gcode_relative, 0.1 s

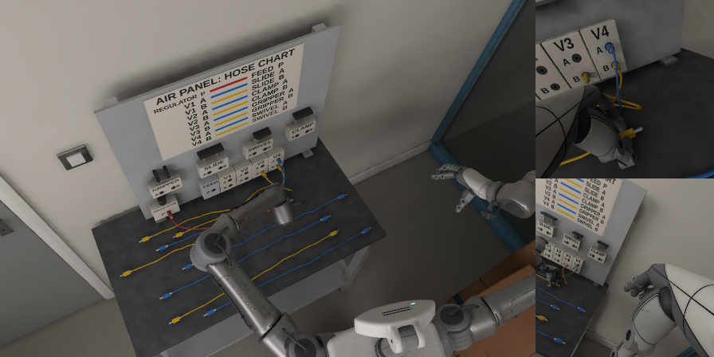R 455 -299 396, 16 24 -96, 94 27 23, 104, tips 9 -10 133, 25 112 135, 6 113 135, -11 113 131. L 690 132 4, 9 -32 -94, -96 -29 1, 0, tips 18 -41 121, 19 -65 123, 7 -47 74, -11 -45 66. Base. Camera -90 383 1598, 49 -11 -87, -17 -98 2

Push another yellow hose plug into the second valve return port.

T2 G91 G1 X0.1 Y-0.5 Z1.9
